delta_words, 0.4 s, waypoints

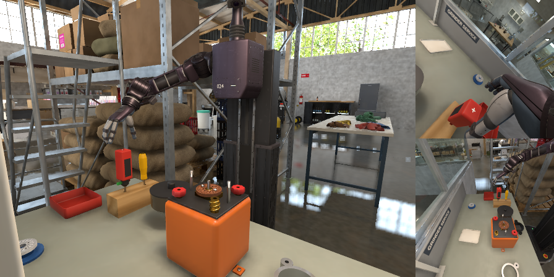R -296 143 764, 0 100 0, -56 0 -83, 81, tips 13 -10 103, 18 89 104, 3 89 105, -11 88 102, -24 85 87. Base. Camera 409, 0 18 98, 100 0 0

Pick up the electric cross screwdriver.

R down 8 close 16t500511501i500490501m500489500r500490500l500493503 B500500500
